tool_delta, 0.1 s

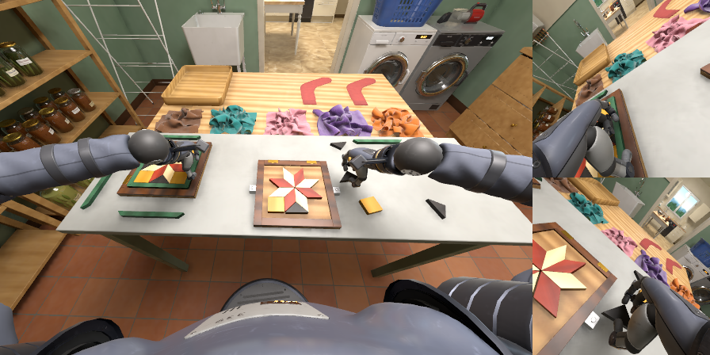R 257 446 340, -3 100 0, -13 0 99, 18, tips 17 24 107, 17 67 108, 6 45 63, -10 43 56, -22 42 51. L -234 457 384, 4 100 1, 8 0 -100, 35, tips 15 -12 111, 15 -81 112, 6 -43 74, -10 -40 66, -21 -39 59. Camera 502, 0 80 60, 100 0 0

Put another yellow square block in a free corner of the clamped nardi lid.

R511498501500501482485t500507497i501492497m500499500r500500500l500500500 L451471499500499497500t500500500i500500500m500500500r500500500l500500499
